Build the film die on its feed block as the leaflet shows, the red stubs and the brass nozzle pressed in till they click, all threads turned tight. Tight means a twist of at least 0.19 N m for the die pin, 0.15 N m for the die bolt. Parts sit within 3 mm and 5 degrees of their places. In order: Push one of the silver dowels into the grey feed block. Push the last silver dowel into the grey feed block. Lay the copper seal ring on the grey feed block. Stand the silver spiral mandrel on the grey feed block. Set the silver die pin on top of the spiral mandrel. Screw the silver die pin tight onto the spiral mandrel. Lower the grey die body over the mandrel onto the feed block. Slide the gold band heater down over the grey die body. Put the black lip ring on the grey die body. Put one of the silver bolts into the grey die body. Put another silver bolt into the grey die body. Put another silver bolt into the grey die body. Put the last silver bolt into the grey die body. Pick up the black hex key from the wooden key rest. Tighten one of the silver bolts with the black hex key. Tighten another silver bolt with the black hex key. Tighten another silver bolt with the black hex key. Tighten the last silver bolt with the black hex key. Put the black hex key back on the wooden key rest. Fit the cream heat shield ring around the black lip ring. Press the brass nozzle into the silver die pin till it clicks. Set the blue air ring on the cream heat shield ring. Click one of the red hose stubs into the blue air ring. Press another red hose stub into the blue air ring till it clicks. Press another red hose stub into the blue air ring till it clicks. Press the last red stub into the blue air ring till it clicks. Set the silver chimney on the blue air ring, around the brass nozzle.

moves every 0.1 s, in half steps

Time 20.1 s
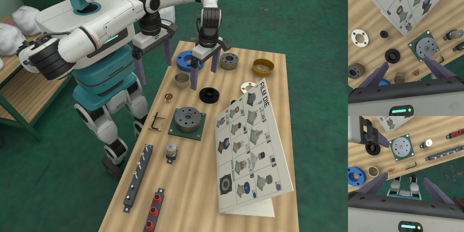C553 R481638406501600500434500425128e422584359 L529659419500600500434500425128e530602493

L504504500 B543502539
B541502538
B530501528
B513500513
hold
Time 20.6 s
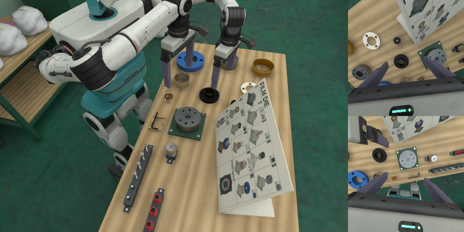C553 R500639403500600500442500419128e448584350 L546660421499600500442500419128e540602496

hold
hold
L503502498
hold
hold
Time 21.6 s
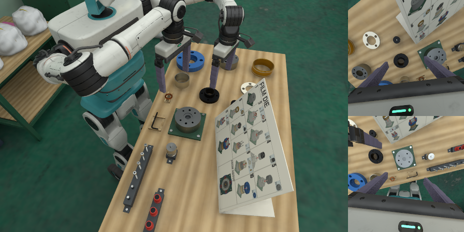C553 R495642397500600500436500423118e444585346 L545660421500600500441500419128e540602496

R460538421500526500500
R458542418500526500460
R457542416501526502460
R457542416499526503469e431522451
R455542417498526501500e428518457
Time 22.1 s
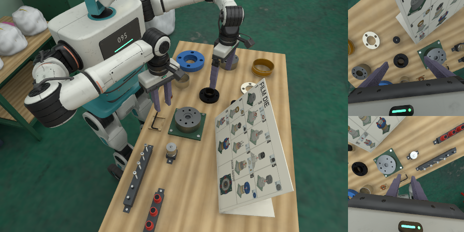C553 R485653377500600501420500440036e426592330 L545660421500600500441500419128e540602496

R458540418498528501500
R458542418500528500500
R458544418500526500500
R458542418498526501500
R457542416498526501500
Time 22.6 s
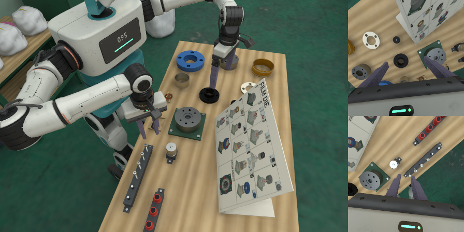C553 R472665352500600500407500464036e406601320 L545660421500600500441500419128e540602496

R457542416500526500500
R458542418500526500500e430520493
R458542418498526501500e437522496
R458540418498526501500e443524499
R456544419498526501500e443522502
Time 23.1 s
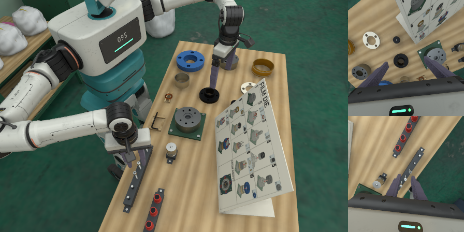C553 R461676332500600500401500486036e387608318 L545660421500600500441500419128e540602496

R461548428500524500500
R470552441500520500500
R484554465498512501500
R495552487
R499532498
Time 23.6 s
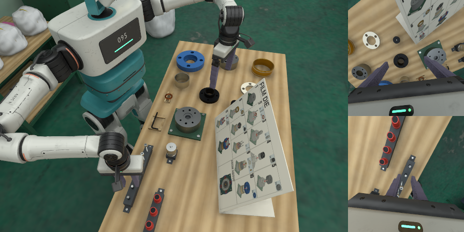C553 R455691319500600500400500500036e380614319 L545660421500600500441500419128e539602496

R500510500
hold
hold
hold
R502514499
R502530499
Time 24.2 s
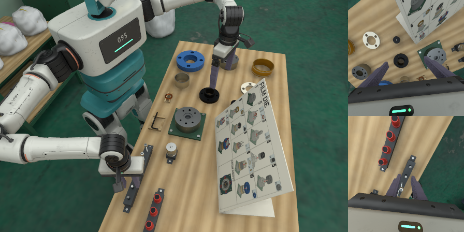C553 R455693319500600500400500500036e380614318 L545660421500600500441500419128e539602496

R501538497
R502534499
R500520500
hold
R500500500
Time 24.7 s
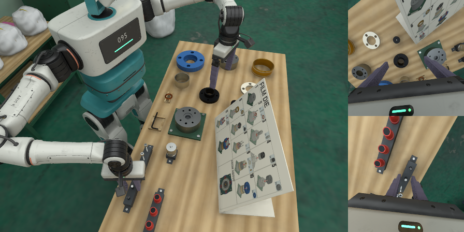C553 R455699319500600500400500500036e381616318 L545660421500600500441500419128e539602496

R500500500500500500464
hold
R500500500
hold
hold
hold
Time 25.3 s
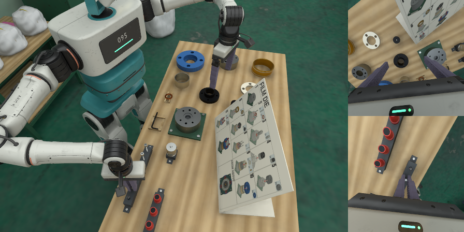C553 R455699319500600500400500500008e381616318 L545660421500600500441500419128e539602496

hold
hold
R500474500
R500448500
R500436500
R501434502
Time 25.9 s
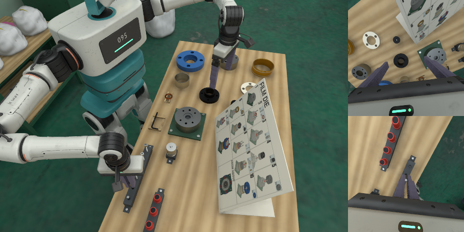C553 R455688319500600500400500500008e380614319 L545660421500600500441500419128e539602496

R506432506500492500500e505474501
R512434516500482500500
R534456545500472500500
R556484574501464502500
R568496587501462502500
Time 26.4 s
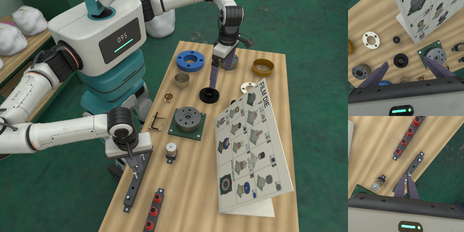C553 R464677331499600500403499477008e388609318 L545660421500600500441500419128e539602496

R570496589500464500500
R568496587501464497500e587482509
R568496587502462499500
R567494585502462499500
R568496587502464499500
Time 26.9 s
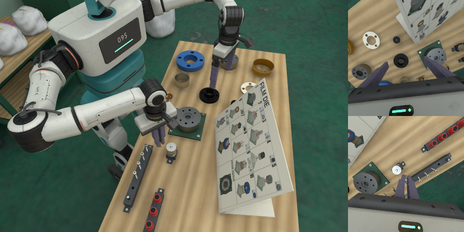C553 R482675354499600500417499445008e413605321 L545660421500600500441500419128e539602496

R567496588500464500500
R567494588499462498500
R568494587501462497500e587492548
R567496585502464499500e583494553
R562504580502466499500e578502556
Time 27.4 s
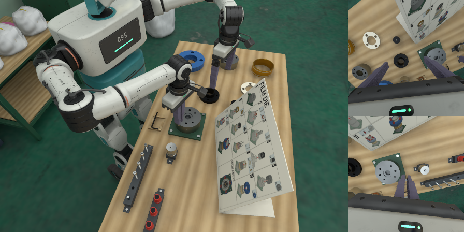C553 R499674376499600500438499422008e438604333 L545660421500600500441500419128e540602496

R554514570501470497500
R534526541501482497500
R513534513
R500532500
R500522500
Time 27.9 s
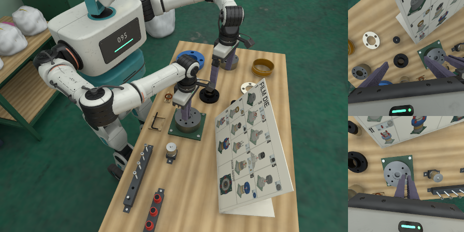C553 R507682386500600500450500413008e447608340 L545660421500600500441500419128e540602496

R500510500
R500504500
hold
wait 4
R501506497498500501500
R501514497
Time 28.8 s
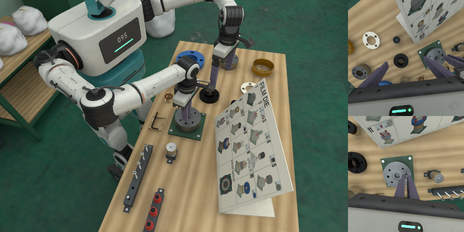C553 R507683386500600500450500414008e447608340 L545660421500600500441500419128e539602496

R502518499
R500518500
R500516500
R498520501
R497522499
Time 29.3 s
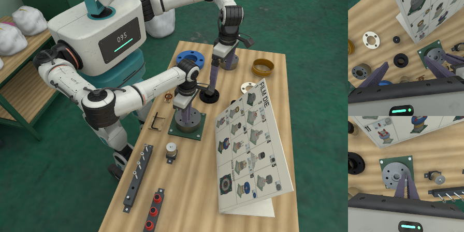C553 R507686386500600499450499414008e448610341 L544660422500600500441500419128e539602496

R497520499
hold
hold
R497508499
R500496500
R500494500
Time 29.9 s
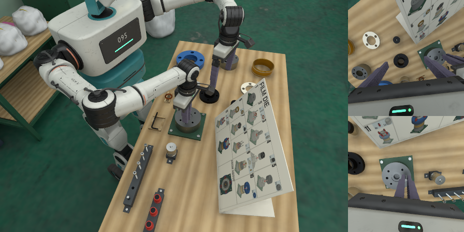C553 R507686385500600499450499414008e448610340 L545660421500600500441500419128e540602496

hold
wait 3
R500494500500500500518
hold
hold
hold
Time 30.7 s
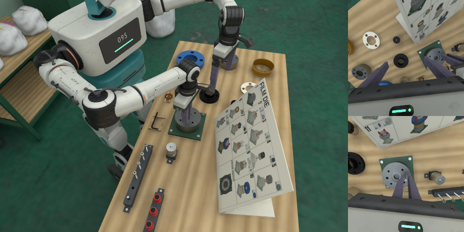C553 R507685386500600500450500414025e448610341 L545660421500600500441500419128e539602496

hold
hold
R497492499
R498472501
R500468500500500500474
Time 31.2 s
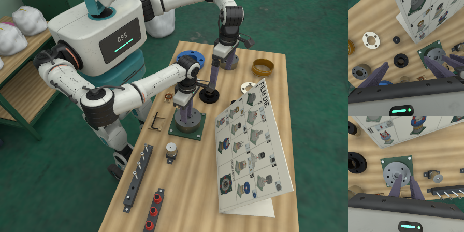C553 R507681385500600499450499414026e447608341 L545660421500600500441500419128e540602496

R500482500
hold
hold
hold
hold
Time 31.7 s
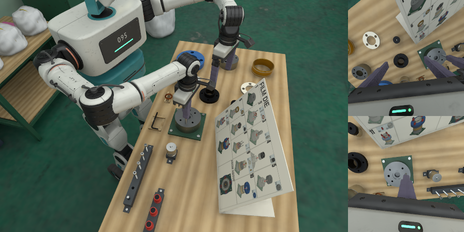C553 R507680385500600499450499414000e447607341 L545660421500600500441500419128e539602496

R500506500
R498516501
R498524501
R498524501
R497530499
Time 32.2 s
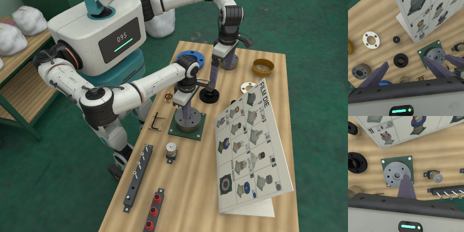C553 R507682386501600499450500414000e447608340 L544660422500600500441500419128e540602496

R497540499
R496540498
R497532499
R497526499
hold
hold
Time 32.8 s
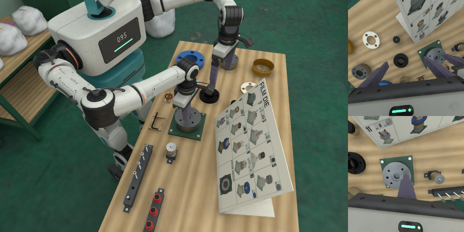C553 R507685386501600499450500414000e448610340 L544660422500600500441500419128e540602496

R497534499
R497544499
R497540499
hold
hold
